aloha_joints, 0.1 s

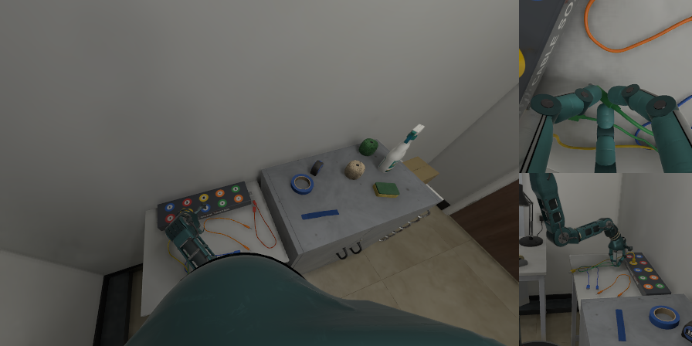R joints -32 8 92 -18 -60 -154, 454 196 55, 5 1 -100, -99 -16 -5, 9, tips 0 -14 154, 10 6 153, -11 6 153. Torso joints 772. Base. Camera 103 -17 860, 59 -14 -79, -23 -97 0
[-0.559, 0.137, 1.600, -0.309, -1.051, -2.684, 0.06, 0.000, -0.014, 0.154, 0.010, 0.006, 0.153, -0.011, 0.006, 0.153, 0.772, 0.000, 0.000, 0.000]

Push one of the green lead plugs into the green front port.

[-0.522, 0.166, 1.648, -0.285, -1.162, -2.649, 0.08, 0.000, 0.010, 0.140, -0.015, -0.009, 0.135, 0.014, -0.009, 0.135, 0.772, 0.000, 0.000, 0.000]
